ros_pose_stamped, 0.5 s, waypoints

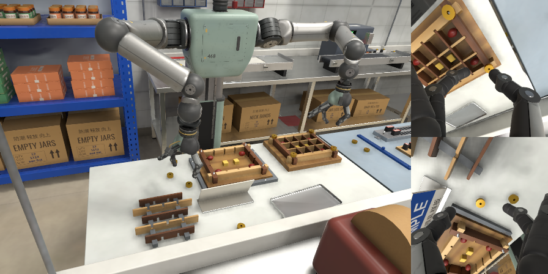R 477 -258 116, -6 -5 -100, -79 -60 8, 73, tips 0 -47 145, 23 98 133, 0 44 147, -23 103 129. L 378 455 171, 0 0 -100, 62 78 0, 28, tips 0 24 145, 23 -101 131, 0 -22 147, -23 -103 129. Base. Camera 1252 -458 713, -81 29 -50, 31 95 4
right_pose: {position: {x: 0.4770, y: -0.2582, z: 0.1160}, orientation: {x: 0.895, y: -0.443, z: -0.017, w: 0.038}}
right_gripper: {position: 0.0733}
right_thumb: {thumb_x: 0.0000, thumb_y: -0.0470, thumb_z: 0.1454}
right_index: {index_x: 0.0230, index_y: 0.0977, index_z: 0.1335}
right_middle: {middle_x: 0.0000, middle_y: 0.0440, middle_z: 0.1468}
right_ring: {ring_x: -0.0230, ring_y: 0.1026, ring_z: 0.1291}
left_pose: {position: {x: 0.3776, y: 0.4547, z: 0.1712}, orientation: {x: 0.330, y: 0.944, z: -0.002, w: 0.001}}
left_gripper: {position: 0.0283}
left_thumb: {thumb_x: 0.0000, thumb_y: 0.0239, thumb_z: 0.1445}
left_index: {index_x: 0.0230, index_y: -0.1007, index_z: 0.1310}
left_middle: {middle_x: 0.0000, middle_y: -0.0222, middle_z: 0.1466}
left_ring: {ring_x: -0.0230, ring_y: -0.1025, ring_z: 0.1290}
base: {forward: 0.0000, left: 0.0000, turn_left: 0.000}

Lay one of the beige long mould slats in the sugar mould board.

right_pose: {position: {x: 0.5167, y: -0.3062, z: 0.1095}, orientation: {x: 0.778, y: -0.627, z: -0.023, w: 0.031}}
right_gripper: {position: 0.0512}
right_thumb: {thumb_x: 0.0000, thumb_y: -0.0333, thumb_z: 0.1454}
right_index: {index_x: 0.0230, index_y: 0.1024, index_z: 0.1289}
right_middle: {middle_x: 0.0000, middle_y: 0.0349, middle_z: 0.1468}
right_ring: {ring_x: -0.0230, ring_y: 0.1027, ring_z: 0.1287}
left_pose: {position: {x: 0.3783, y: 0.4544, z: 0.1712}, orientation: {x: 0.333, y: 0.943, z: -0.003, w: 0.001}}
left_gripper: {position: 0.0273}
left_thumb: {thumb_x: 0.0000, thumb_y: 0.0240, thumb_z: 0.1445}
left_index: {index_x: 0.0230, index_y: -0.1024, index_z: 0.1289}
left_middle: {middle_x: 0.0000, middle_y: -0.0216, middle_z: 0.1465}
left_ring: {ring_x: -0.0230, ring_y: -0.1033, ring_z: 0.1287}
base: {forward: 0.0000, left: -0.0005, turn_left: 0.000}
